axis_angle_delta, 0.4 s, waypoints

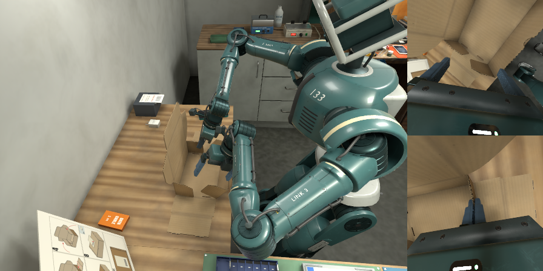R 471 -123 54, 39 -2 -92, -4 -100 0, 2. L 402 95 118, 43 1 -90, -88 -23 -42, 110. Base. Camera 357 690 798, 9 -76 -65, -100 -9 -4

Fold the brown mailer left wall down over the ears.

right position: 0.1 -0.1 -0.6; rotation: -0.12 0.98 0.14 0.6; gripper: 0.3
left position: -1.0 0.5 -0.5; rotation: 0.27 -0.26 -0.93 5.9; gripper: 11.0
base: 0.0 0.0 0.0
